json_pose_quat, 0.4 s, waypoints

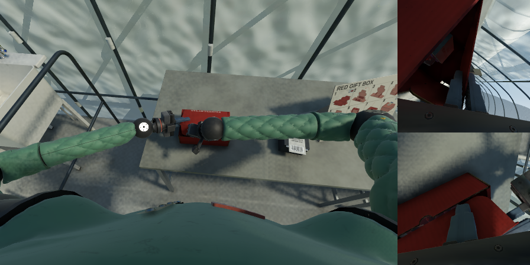R 529 55 111, 34 39 -85, 1 91 42, 0. L 591 88 134, 42 -86 -28, 45 -6 89, 7. Base. Head 3 60. Camera 129 7 832, 50 3 -87, 6 -100 0
{"right": {"position": [0.529, 0.055, 0.111], "rotation": [0.167, 0.040, 0.962, 0.212], "gripper": 0.000}, "left": {"position": [0.591, 0.088, 0.134], "rotation": [0.601, 0.729, 0.326, 0.019], "gripper": 0.007}, "base": [0.000, 0.000, 0.000], "head": [0.056, 1.042]}

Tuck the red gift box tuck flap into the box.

{"right": {"position": [0.527, 0.054, 0.103], "rotation": [0.169, 0.041, 0.962, 0.211]}, "left": {"position": [0.583, 0.086, 0.123], "rotation": [0.619, 0.726, 0.293, 0.055], "gripper": 0.000}, "head": [0.054, 1.041]}
